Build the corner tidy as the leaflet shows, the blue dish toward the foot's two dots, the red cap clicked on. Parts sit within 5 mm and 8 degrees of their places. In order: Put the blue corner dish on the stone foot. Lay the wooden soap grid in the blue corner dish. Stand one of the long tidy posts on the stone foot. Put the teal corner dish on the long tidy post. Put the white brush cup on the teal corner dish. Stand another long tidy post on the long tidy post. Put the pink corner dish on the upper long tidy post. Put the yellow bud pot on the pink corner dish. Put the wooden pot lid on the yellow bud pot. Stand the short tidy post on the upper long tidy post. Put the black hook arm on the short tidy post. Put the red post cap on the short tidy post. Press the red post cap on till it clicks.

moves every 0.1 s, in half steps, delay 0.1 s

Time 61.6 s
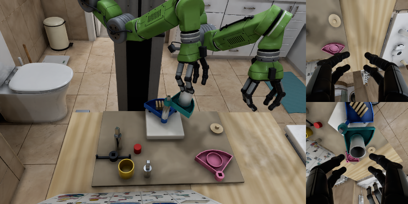C543 R543605396522594474566505575059t518463647i518538647m482537647r482463647e476585453 L597609378515594470599484499035t518526647i518475647m482475646r482525646e556590456

hold
hold
R487482498500504500500t500505500i500495500m500495500r500505500
R474466492500508500500
R450470478501512498500t500505500i500495500m500495500r500505500
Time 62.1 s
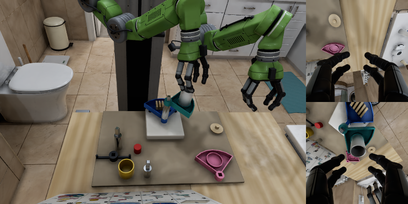C543 R541603395521594474568505573055t518465647i518536647m482535647r482465647e476583452 L597609378515594470599484499035t518526647i518475647m482475646r482525646e556590456

R425486465501516498500t500505500i500494500m500494500r500506500
R410502458499520497500t500501500i500498500m500498500r500502500
R405512454499520497500t500505499i500492498m500492498r500508498
R405520454500520500500t500502500i500497500m500498500r500502500
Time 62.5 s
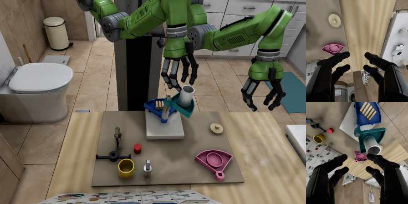C543 R523601386519594472577503563044t518470647i518530647m482529647r482471647e467585451 L596609378515594470599484499035t518526647i518475647m482475646r482525646e556590456

R407526455500520500500t500505499i500492498m500493498r500507498
R410532458498520499500t500500501i500501500m500501500r500499500
R409536459498520499500i500501500
R412538459499520497500t500499500m500503501r500497501
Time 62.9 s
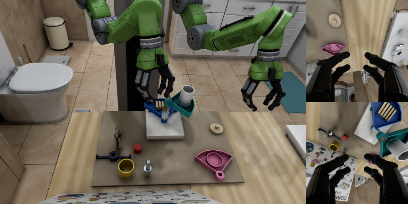C543 R506607377516594469585502553037t518473647i518526646m482525646r482475646e459589452 L597609378515594470599484499035t518526647i518475647m482475646r482525646e556590456

R412542459499520497500
R415548461497520498500
R423550464497520498500
R442546475498516499500
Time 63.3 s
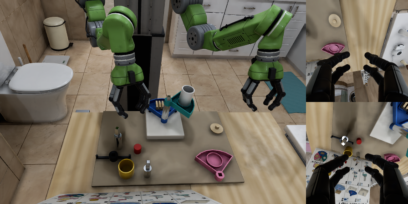C543 R487617368514593467592500540039t518472646i518527646m482528647r482472647e452593453 L596609378515594469599484499035t518526647i518475647m482475646r482525646e556590456

R463538484498512499500
R480528494498508499500
R491518499497504501500
R497510501497502501500
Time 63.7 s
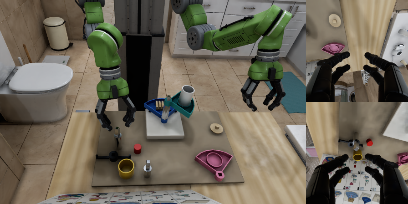C543 R480625364512593465595500532039t518472646i518527646m482528647r482472647e450596455 L596609378515594470599483499035t518526647i518475647m482475646r482525646e556590456

hold
hold
hold
R501516503
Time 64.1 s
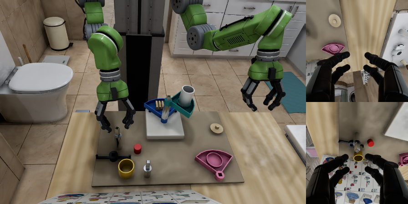C543 R480626364512593464595500532039t518472646i518527646m482528647r482472647e450596455 L596609378515594470599483499035t518526647i518475647m482475646r482525646e556590456

R502536501
R501556503
R499564502
R499560502
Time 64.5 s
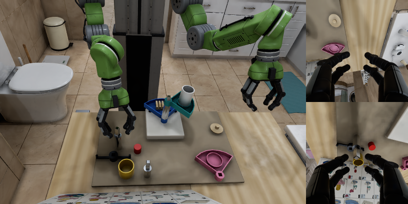C543 R481637364512593465595500532039t518472646i518527646m482528647r482472647e449598457 L596609378515594470599483499035t518526647i518475647m482475646r482525646e556590456

R499546502
R498532503
R498520503
R498508503
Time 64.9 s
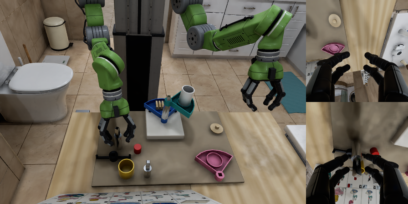C543 R481645364512593465595500532039t518472646i518527646m482528647r482472647e449600459 L596609378515594470599483499035t518526647i518475647m482475646r482525646e556590456

hold
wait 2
Rt500505500i500495500m500495500r500505500
Rt500510500i500489500m500489500r500511500
Rt500511500i500489500m500488500r500512500
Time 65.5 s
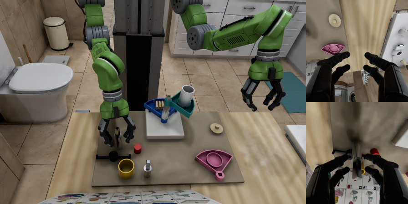C543 R480645364512593464595500532035t518475646i518526646m482526647r482474647e449600459 L596609378515594470599483499035t518526647i518475647m482475646r482525646e556590456

Rt500501500i500498500m500497500r500503500
Rt500506498i500490497m500490497r500510497
Rt500512495i500481493m500483493r500517493
Rt500517493i500476489m500477489r500523489
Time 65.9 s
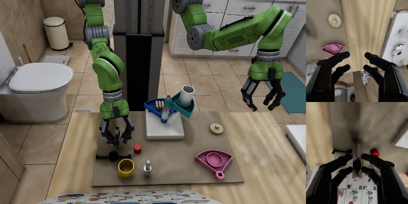C543 R480645364512593464595500532022t518481646i518519646m482516646r482484646e449600459 L596609378515594470599483499035t518526647i518475647m482475646r482525646e556590456

Ri500478490m500484492r500516492
R499490502t500518493i500476490m500489495r500511495
R501474503
R507454505500496500500
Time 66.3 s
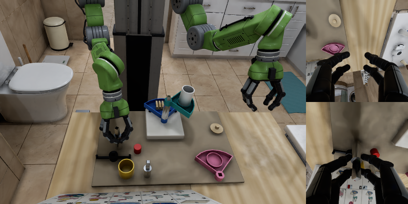C543 R480644364512593464595500532020t518482646i518518646m482506641r482494641e449599459 L596609378515594470599483499035t518526647i518475647m482475646r482525646e556590456

R515438510502490501500
R526426518502486501500
R541420526502482501500
R553420532501480503500
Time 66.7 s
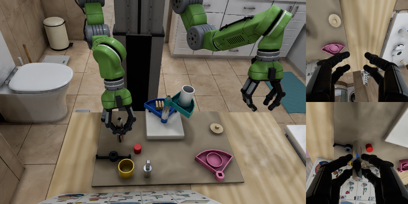C543 R485630367514593466592500539020t518482646i518518646m482506642r482494642e451596457 L596609378515594470599483499035t518526647i518475647m482475646r482525646e556590456

R560424536502480504500
R563430539503480502500
R568432539502480501500
R569436540502480501500
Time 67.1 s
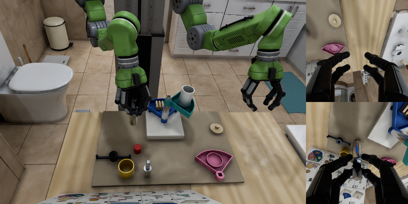C543 R500613376517593469585502553020t518482646i518518646m482506642r482494642e456591454 L597609378515594470599483499035t518526647i518475647m482475646r482525646e556590456

R570438543502478501500
R571442544502478501500
R575446547500480500500
R575456547501480498500
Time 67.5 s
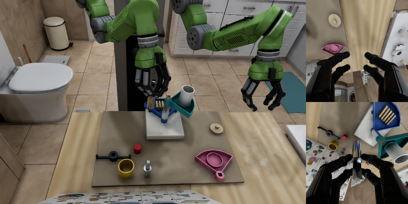C543 R514602383520594472577503564020t518482646i518518646m482506642r482494642e463585453 L597609378515594470599483499035t518526647i518475647m482475646r482525646e556590456

R571470544501482498500
R558486535500486500500
R538506526500490500500
R519516515501492498500
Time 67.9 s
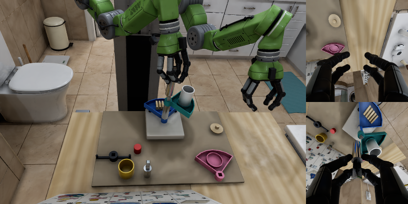C543 R528597392523594474569503573020t518482646i518518646m482506642r482494642e468582453 L597609378515594470599483499035t518526647i518475647m482475646r482525646e556590456

R505514506
R499508502500498500500
R496504502500498500500
R498500503
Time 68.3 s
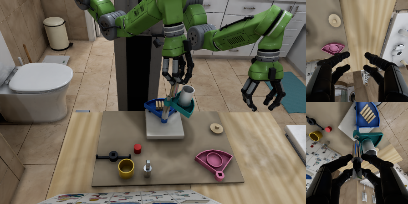C543 R530600393524594475566503575020t518482646i518518646m482506642r482494642e468583454 L596609378515594470599483499035t518526647i518475647m482475646r482525646e556590456

hold
hold
R489502509500498500500
R481506516500496500500
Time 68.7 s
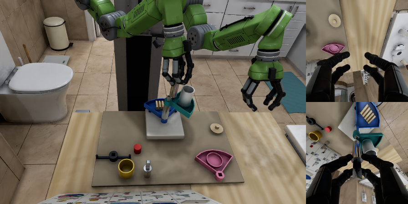C543 R529601393524594476566503575020t518482646i518518646m482506642r482494642e467584454 L597609378515594470599484499035t518526647i518475647m482475646r482525646e556590456

R484506516498496499500
R489508509500496500500
R494510505
R498510503
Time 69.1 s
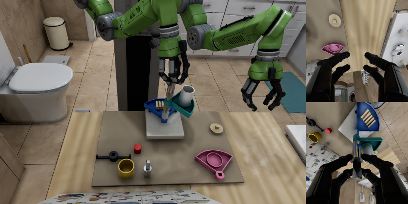C543 R527603396525594476564503577020t518482646i518518646m482506642r482494642e465585456 L596609378515594469599483499035t518526647i518475647m482475646r482525646e556590456

R499508502
R497508501
R496512502
R496516502
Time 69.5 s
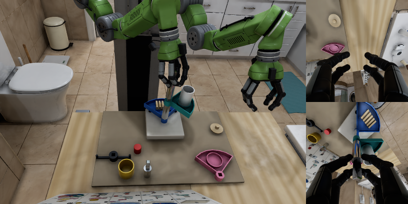C543 R527605395525594476563503577020t518482646i518518646m482506642r482494642e465587457 L597609378515594470599484499035t518526647i518475647m482475646r482525646e556590456

R498516503
R496512502
R498508503
hold
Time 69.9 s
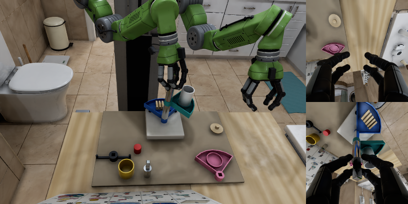C543 R527608395525594476564503577020t518482646i518518646m482506642r482494642e464588457 L597609378515594470599483499035t518526647i518475647m482475646r482525646e556590456

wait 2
Rt500508497i500487495m500494497r500506497
Rt500499500i500499500m500499500r500501500
Ri500501500m500501500r500499500
Rt500499500i500502500m500502500r500498500
Rt500499500i500502500m500502500r500498500
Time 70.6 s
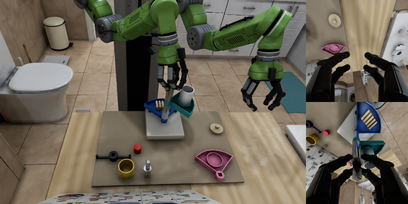C543 R527608396525594476564503577024t518480646i518520647m482507642r482493642e464588457 L597609378515594470599484499035t518526647i518475647m482475646r482525646e556590456

Rt500497500i500502500m500503500r500497500
Rt500491500i500508500m500514502r500486502
Rm500516503r500484503
Rt500495500i500505500m500515503r500485503
